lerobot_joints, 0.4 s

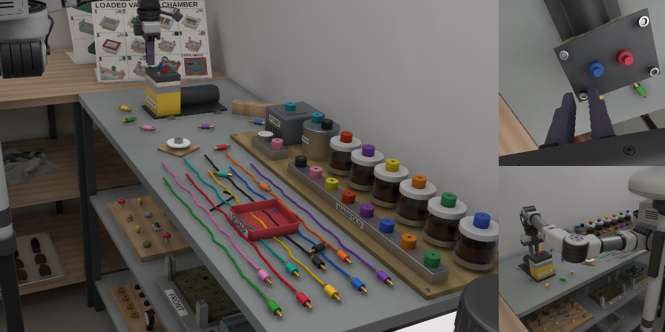R joints -78 95 82 94 85 97 2, 702 277 153, 1 0 -100, -31 -95 0, 16. Torso joints 661. Base. Camera -174 -1436 680, 54 73 -41, 82 -58 5
{"j1.pos": -77.9, "j2.pos": 95.0, "j3.pos": 82.4, "j4.pos": 93.6, "j5.pos": 84.7, "j6.pos": 96.9, "j7.pos": 1.6, "grip.pos": 15, "t1.pos": 660.7, "forward.pos": 0.0, "left.pos": 0.0, "turn_left.pos": 0.0}

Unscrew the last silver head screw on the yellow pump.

{"j1.pos": -78.4, "j2.pos": 93.9, "j3.pos": 82.0, "j4.pos": 94.4, "j5.pos": 85.5, "j6.pos": 97.5, "j7.pos": 45.0, "grip.pos": 15, "t1.pos": 660.6, "forward.pos": 0.1, "left.pos": 0.0, "turn_left.pos": 0.0}
